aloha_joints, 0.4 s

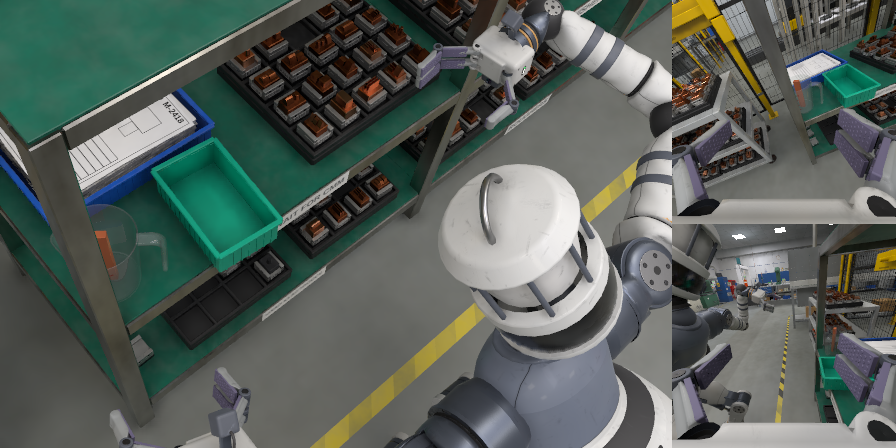R joints 146 71 81 91 -1 -75 107, 435 -193 892, -7 99 -8, 99 6 -10, 120. L joints 24 57 -101 144 91 92 -1, 353 385 846, 91 -10 -40, -24 -92 -31, 120. Torso joints 201. Camera 95 493 1737, 30 -41 -86, -67 -73 12
[0.426, 0.994, -1.762, 2.511, 1.583, 1.602, -0.016, 1.00, 2.556, 1.238, 1.421, 1.589, -0.021, -1.312, 1.870, 1.00, 0.201]

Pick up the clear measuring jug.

[0.459, 0.974, -1.720, 2.521, 1.612, 1.621, -0.025, 1.00, 2.744, 1.258, 1.242, 1.631, 0.027, -1.301, 1.826, 1.00, 0.158]
